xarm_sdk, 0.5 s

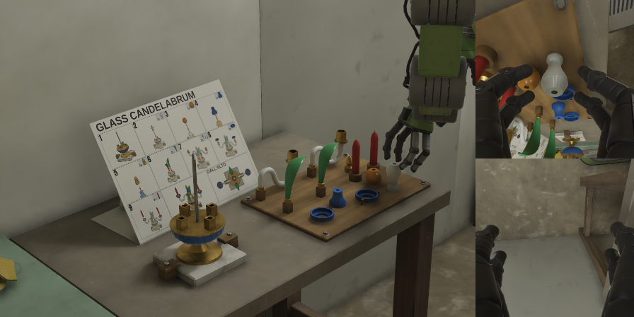R 390 -425 974, 0 0 -100, 6 100 0, 126, tips 18 -74 147, 18 74 147, -18 74 147, -18 -74 147. L 367 -110 867, 13 34 -93, -93 35 0, 52, tips 18 34 147, 18 -34 146, -18 -34 146, -18 34 146. Base. Camera -709 1431 1692, 68 -62 -40, -68 -73 -3
right.set_servo_cartesian([390.0, -425.1, 974.4, 179.8, -0.1, 176.8])
right.set_gripper_position(850)
right.move_thumb(18.4, -73.8, 146.7)
right.move_index(18.4, 73.7, 146.7)
right.move_middle(-18.4, 73.7, 146.7)
right.move_ring(-18.4, -73.7, 146.7)
left.set_servo_cartesian([367.1, -110.2, 867.4, 179.8, 21.4, -110.9])
left.set_gripper_position(348)
left.move_thumb(18.4, 33.9, 146.7)
left.move_index(18.4, -33.8, 146.3)
left.move_middle(-18.4, -33.8, 146.3)
left.move_ring(-18.4, 33.7, 146.3)
base.move(0.0, 0.0, 0.0)

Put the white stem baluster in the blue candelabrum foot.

right.set_servo_cartesian([389.6, -424.8, 974.6, 179.7, -0.1, 176.8])
right.move_index(18.4, 73.6, 146.7)
right.move_middle(-18.4, 73.6, 146.7)
left.set_servo_cartesian([366.8, -109.8, 841.4, 180.2, 21.1, -110.8])
left.move_thumb(18.4, 33.6, 146.0)
left.move_index(18.4, -34.1, 146.3)
left.move_middle(-18.4, -34.1, 146.3)
left.move_ring(-18.4, 34.0, 146.3)
base.move(0.0, -0.1, 0.0)
